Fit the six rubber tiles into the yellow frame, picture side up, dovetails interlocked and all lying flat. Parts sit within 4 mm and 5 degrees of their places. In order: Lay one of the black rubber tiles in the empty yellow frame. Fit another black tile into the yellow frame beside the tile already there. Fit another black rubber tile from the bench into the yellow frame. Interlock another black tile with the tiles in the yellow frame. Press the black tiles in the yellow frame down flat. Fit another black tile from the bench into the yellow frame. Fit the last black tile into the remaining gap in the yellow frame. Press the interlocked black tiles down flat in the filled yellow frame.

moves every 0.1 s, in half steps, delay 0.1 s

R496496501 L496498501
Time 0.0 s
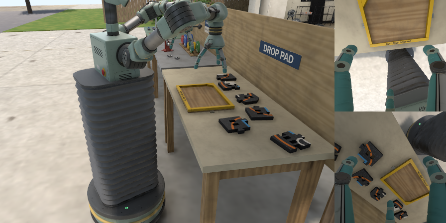C527 R554587538500600500449500586142t500418647i571541647m429541647e509525483 L526582627500600500551500414142t500582647i571459647m429459647e474534674

B500501498
B501504491
B501509482
B502513472
R494496504 B503517464
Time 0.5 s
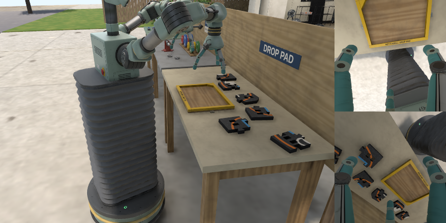C527 R551587535500600500453500588142t500418647i571541647m429541647e506525482 L527582625500600500548500412142t500582647i571459647m429459647e475534674

B504521456
B504525449
L497498501 B505528441
B506531435
B507533430
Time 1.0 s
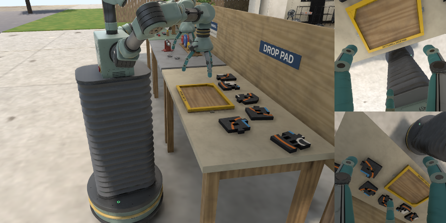C527 R538587526500600500468500595142t500418647i571541647m429541647e483525481 L529582619500600500532500405142t500582647i571459647m429459647e487534675

B507535426
B507536422
B508538420
B508539419
B508539418
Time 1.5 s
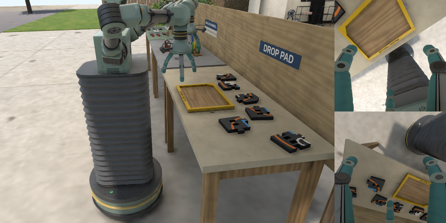C527 R510587513500600500499500600142t500418647i571541647m429541647e448525487 L530582605500600500501500400142t500582647i571459647m429459647e506534672

B508538419
B508537421
B507536424
B507534427
B507532432
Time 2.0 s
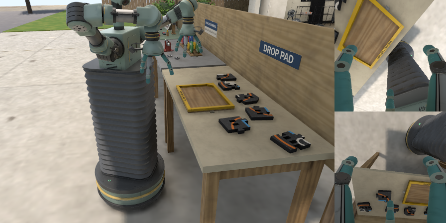C527 R481587511500600500528500596142t500418647i571541647m429541647e413525504 L527582592500600500472500404142t500582647i571459647m429459647e524534663

B506529438
B505526444
B504523451
B503520459
B502516468
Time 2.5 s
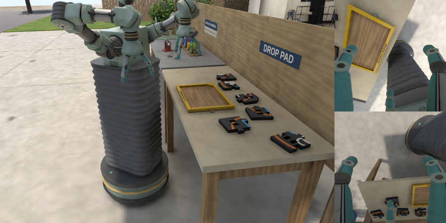C527 R460587514500600500548500588142t500418647i571541647m429541647e391526523 L523582584500600500452500412142t500582647i571459647m429459647e535534653

B502511476
B501507485
hold
hold
hold
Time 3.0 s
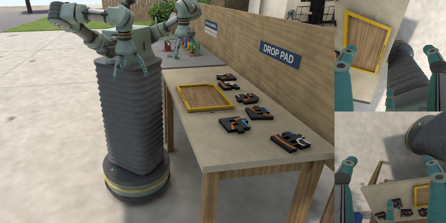C527 R454587516500600500554500584142t500418647i571541647m429541647e384526531 L521582582500600500446500416142t500582647i571459647m429459647e538534649

hold
hold
hold
L506502515t500492500i493504500m507504500
L515508526500502500500t500488500i489506500m511506500
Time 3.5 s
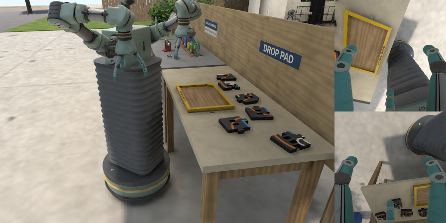C527 R454587516500600500554500584142t500418647i571541647m429541647e385525531 L521582582500600500446500416142t500582647i571459647m429459647e539534649

L533520547500504500500t500489500i490506500m510506500
L549530567501506498500t500491500i491505500m509505500
L565540589501508498500t500494500i490506500m510506500
L572546602503508499500t500495500i490506500m510506500
L576550607503508499500t500495500i491505500m509506500
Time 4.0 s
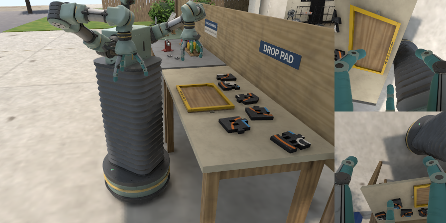C527 R454587516500600500554500584142t500418647i571541647m429541647e385525531 L531589595501600500443501418111t500565647i554469647m446469647e547537661

L576548607503508499500t500493500i490506500m510506500
L577548606501510498500t500492500i490506500m510506500
L577550606503510499500t500492500i490506500m510505500
L578550606503510499500t500491500i490506500m510506500
L578550608503508499500t500491500i496502500m504502500
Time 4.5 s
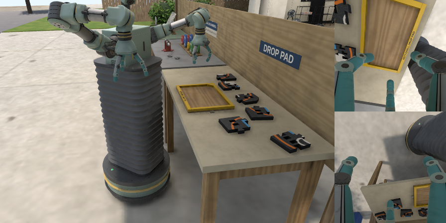C527 R454587516500600500554500584142t500418647i571541647m429541647e385526531 L550601620502600502437503422081t500555647i540477647m460477647e556545686

L577548606501508498500t500492500i495503500m505503500
L577550606501508498500t500489500
L577548606501510498500t500496499i493504498m507504498
L576550607503510499500t500485496i479512493m521512493
L577550606503510499500t500497499i497502499m503502499
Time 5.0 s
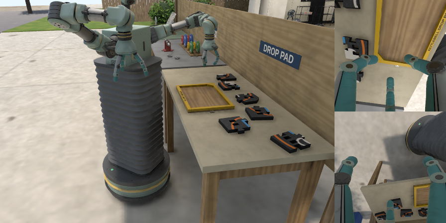C527 R454587516500600500554500584142t500418647i571541647m429541647e384526530 L568613644503600502431504427059t500542646i531482646m469482646e557553711

L578550606501508496500t500486497i489506496m511506496
L577548606501508496500t500503502i511494503m489494503
L577548606501508496500
L577548606501510498500
L577550606503510499500
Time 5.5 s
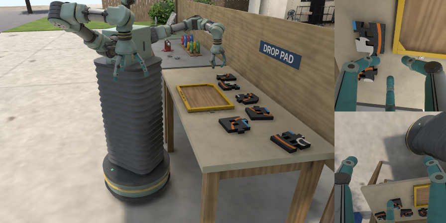C527 R454587516500600500554500584142t500418647i571541647m429541647e385526530 L587625669505600503426505433055t500537646i530483646m470483646e553560729

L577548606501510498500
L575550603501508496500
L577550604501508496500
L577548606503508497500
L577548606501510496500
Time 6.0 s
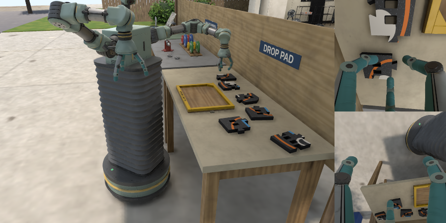C527 R454587516500600500554500584142t500418647i571541647m429541647e385526530 L606638693506600503422507438059t500538647i533481646m467481646e550567737

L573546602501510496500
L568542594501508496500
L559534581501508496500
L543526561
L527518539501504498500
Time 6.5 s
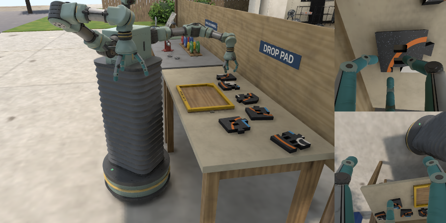C527 R454587516500600500554500584142t500418647i571541647m429541647e385526530 L623648715507600504418508444059t500538647i533481646m467481646e552574735

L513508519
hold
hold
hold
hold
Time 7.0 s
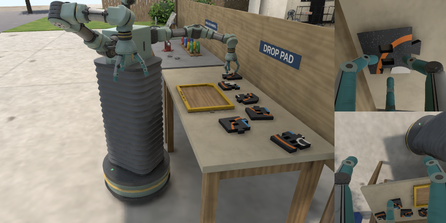C527 R454587516500600500554500584142t500418647i571541647m429541647e385526530 L625651719508600504417509445059t500538647i533481646m467481646e553576732

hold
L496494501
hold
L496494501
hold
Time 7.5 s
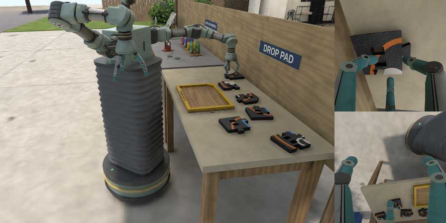C527 R454587516500600500554500584142t500418647i571541647m429541647e385526530 L625650719508600504417509445059t500538647i533481646m467481646e553576733

hold
L496480499
L496464501
L492452512500498500500
L485452527500494500500
L472458552500486500500
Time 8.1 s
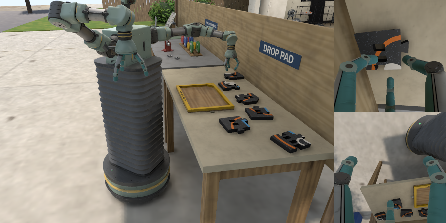C527 R454587516500600500554500584142t500418647i571541647m429541647e385526530 L625644720508600504418509444059t500538647i533481646m467481646e552574734

L460468577500480500500
L449480603500476500500
L442490618500472500500
L438496623500470500500
L438498623502470501500
